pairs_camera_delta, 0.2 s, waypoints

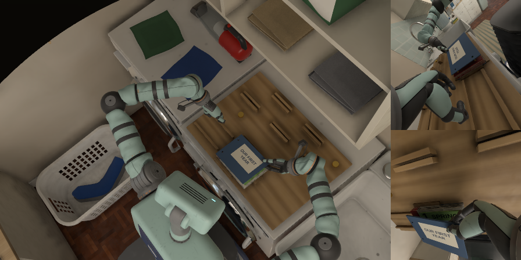R 261 122 1593, -92 -22 33, 18 51 84, 0, tips 15 33 104, 20 43 106, 5 44 106. L 77 -44 1674, 13 36 92, -84 -46 29, 18, tips 14 -18 90, 14 -61 91, 6 -36 63. Base. Camera 2485, -13 -36 -92

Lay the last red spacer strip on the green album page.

R: position x=+0 y=+1 z=+6 rotation rx=-0.7 ry=+0.8 rz=-0.2 thumb thumb_x=+4 thumb_y=+29 thumb_z=-16 index index_x=-4 index_y=-18 index_z=-8 middle middle_x=-1 middle_y=-10 middle_z=-6 | L: position x=+0 y=+1 z=+0 grip=+1 thumb thumb_x=+0 thumb_y=+0 thumb_z=+0 index index_x=+0 index_y=+0 index_z=+0 middle middle_x=+0 middle_y=+0 middle_z=-1 | base forward=+0 left=+0 turn_left=+0.0
